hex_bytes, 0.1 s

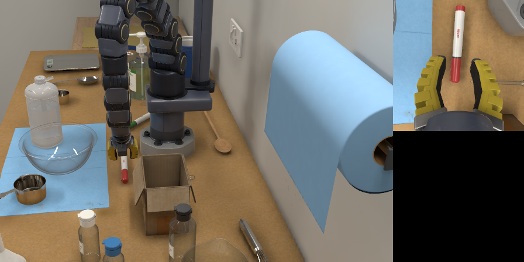R -169 675 1110, -4 86 50, 99 -4 14, 34. Camera 748, 2 48 88, 100 -3 0

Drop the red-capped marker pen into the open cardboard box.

7D67FD871800800800A1C
